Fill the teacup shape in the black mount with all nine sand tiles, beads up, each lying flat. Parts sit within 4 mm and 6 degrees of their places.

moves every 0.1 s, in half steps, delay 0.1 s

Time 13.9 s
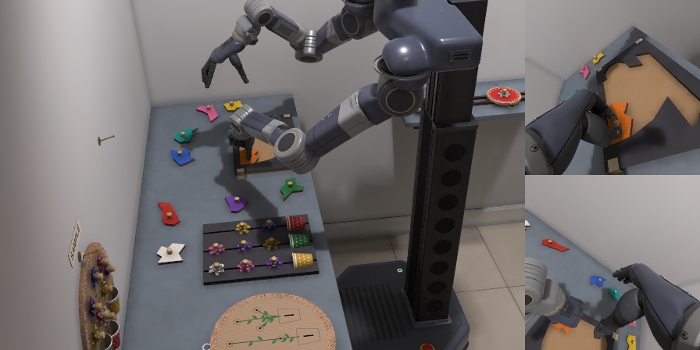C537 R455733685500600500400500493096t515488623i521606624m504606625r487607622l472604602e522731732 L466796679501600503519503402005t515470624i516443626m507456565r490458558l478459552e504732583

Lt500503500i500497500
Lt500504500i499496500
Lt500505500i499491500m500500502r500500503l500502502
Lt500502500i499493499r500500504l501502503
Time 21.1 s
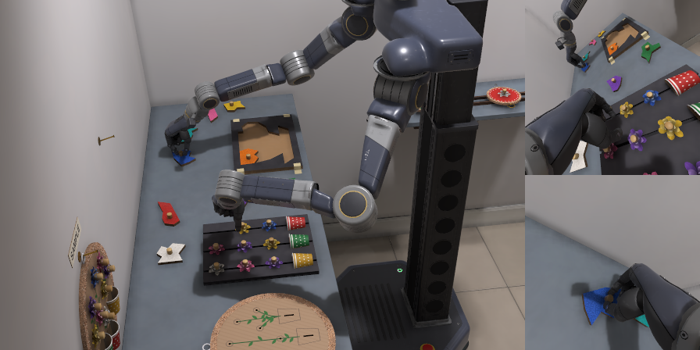C537 R410798690500600500402500519004t515532624i516557625m506544572r490540564l479539557e510739711 L461784580500600500519500402013t515473624i515433625m506456574r490460566l479461560e533732525

Rm500500497r500500497l501501498
R503494500m500500497r500500497l501501498
R503474500
R506454499500496500500m500500497r500501498l500500498
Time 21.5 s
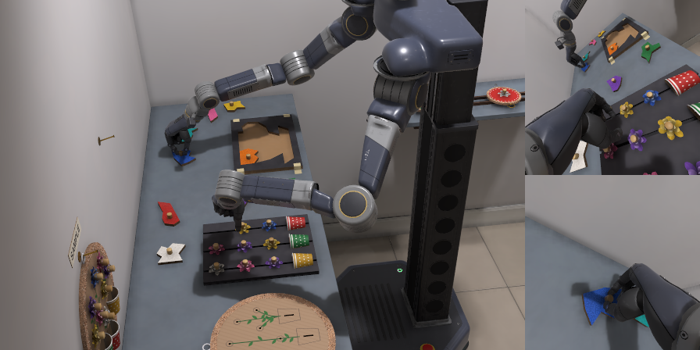C537 R410797690500600500402500519004t515532624i516557626m507544569r490540561l479540555e510739711 L461784580500600500519500402013t515473624i515433625m506456574r490460566l479461560e533732525

R528442497500482500500e518496532
R556444494500466500500m500500497r500501498l500501499e540506546
R576466492500452500500e560518544
R587488491498444499500e568522537
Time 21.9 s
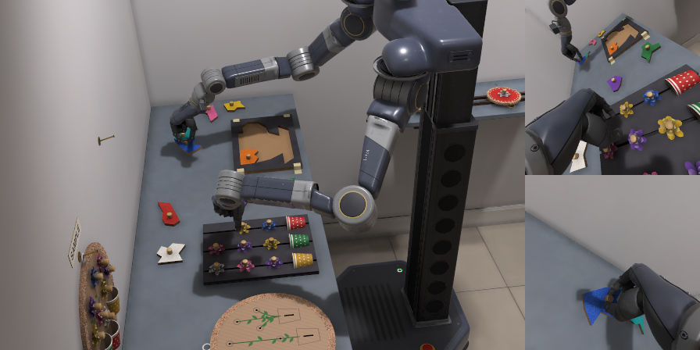C537 R420785689500600501400500496004t515532624i516557626m507544565r490541558l479541553e519740720 L461784580500600500519500402013t515473624i515433625m506456574r490460566l479461560e533732525

R590498491498442499500r499501499l500501499e570520531
R590500491498442499500e565514527
R591500489498442499500e561510524
R591500489500442500500e556508520
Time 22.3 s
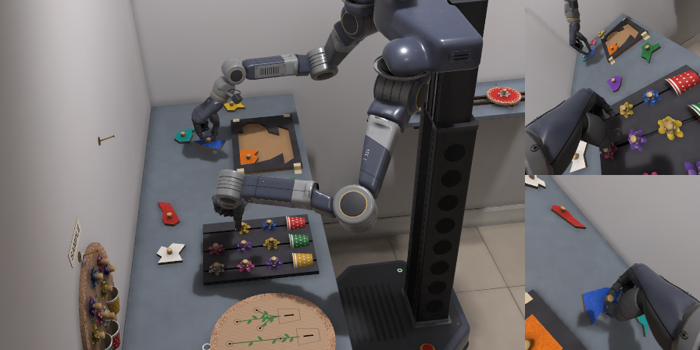C537 R437785687500600500409500460004t515532624i516557626m507544565r490542558l478542552e531743725 L461784580500600500519500402013t515473624i515433625m506456574r490460566l479461560e533732525

R591500489500442500500
R591500489498440499500
R590500488500440497500
R590500488500442497500
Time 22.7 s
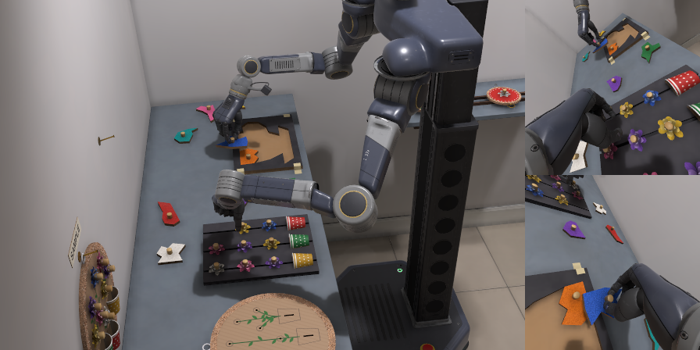C537 R456785685499600500434500424004t515532624i516557626m507544565r490542558l478542552e543745728 L461784580500600500519500402013t515473624i515433625m506456574r490460566l479461560e533732525

R590502491498442499500e533492514
R590504491498442499500
R579514492501450498500
R563524492501460498500
